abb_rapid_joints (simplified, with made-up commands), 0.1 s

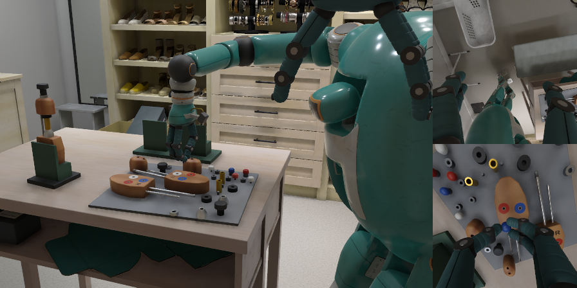R joints 79 57 -68 98 85 -86 7, 484 -197 96, 0 0 -100, 65 76 0, 8, tips 0 -13 145, 12 11 146, -12 13 146. L joints 107 113 -67 111 -62 112 -7, 300 437 382, -1 0 -100, 82 -58 -1, 126, tips 0 75 145, 12 -74 147, -12 -74 147. Torso joints 475. Base. Camera 467 852 466, -6 -95 -31, -100 7 0
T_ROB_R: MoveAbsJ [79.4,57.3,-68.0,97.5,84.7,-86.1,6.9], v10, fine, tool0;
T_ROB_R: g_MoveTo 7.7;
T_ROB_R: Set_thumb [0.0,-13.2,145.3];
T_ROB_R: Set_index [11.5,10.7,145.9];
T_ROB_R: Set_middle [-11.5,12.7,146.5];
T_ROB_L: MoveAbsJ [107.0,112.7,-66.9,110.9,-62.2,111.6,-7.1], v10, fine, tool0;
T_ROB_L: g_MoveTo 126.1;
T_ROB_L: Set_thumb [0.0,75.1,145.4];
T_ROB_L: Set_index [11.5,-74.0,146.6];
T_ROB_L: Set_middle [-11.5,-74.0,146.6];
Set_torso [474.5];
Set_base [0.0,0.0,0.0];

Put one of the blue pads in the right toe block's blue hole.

T_ROB_R: MoveAbsJ [82.0,50.1,-68.3,84.8,84.1,-86.8,1.6], v600, fine, tool0;
T_ROB_R: g_MoveTo 0.0;
T_ROB_R: Set_thumb [0.0,-4.1,141.3];
T_ROB_R: Set_index [11.5,5.7,143.9];
T_ROB_R: Set_middle [-11.5,4.9,143.7];
T_ROB_L: MoveAbsJ [107.0,112.7,-66.9,110.8,-62.2,111.5,-7.1], v10, fine, tool0;
